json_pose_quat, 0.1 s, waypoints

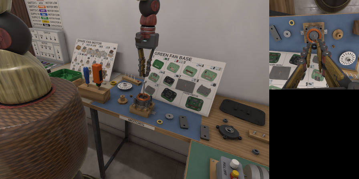R 382 -328 229, 0 0 -100, 11 99 0, 13. Base. Camera -242 -489 484, 83 28 -48, 33 -94 3
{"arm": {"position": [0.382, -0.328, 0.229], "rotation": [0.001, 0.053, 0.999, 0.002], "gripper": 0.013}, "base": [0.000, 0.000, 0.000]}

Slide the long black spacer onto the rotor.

{"arm": {"position": [0.382, -0.328, 0.209], "rotation": [0.001, 0.054, 0.999, 0.001], "gripper": 0.008}, "base": [0.001, 0.000, 0.000]}
